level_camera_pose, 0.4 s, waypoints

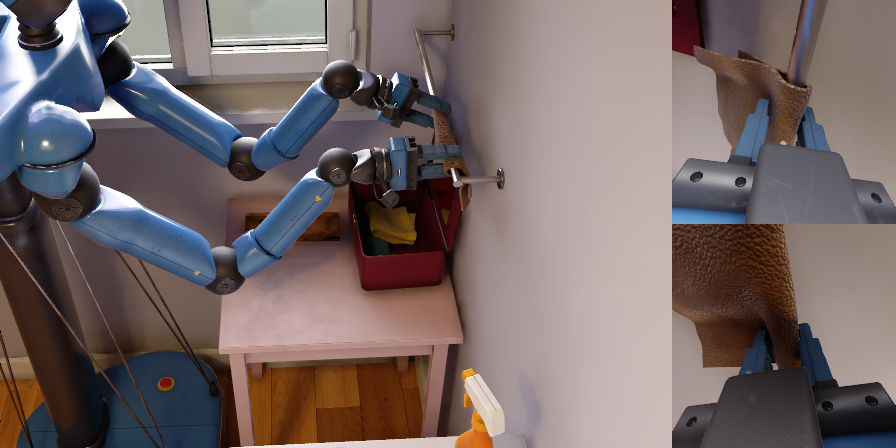R 224 971 1298, 100 -4 6, -4 -100 -1, 31. L 212 972 1452, 91 41 4, 41 -91 2, 32. Base. Camera 1468, 0 66 75, 100 0 0
R556743574600496506496400499031 L553743613591541504541409502032 B500500500

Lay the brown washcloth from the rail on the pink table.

R558743575600497506497400499032 L554744613591541504541409502032
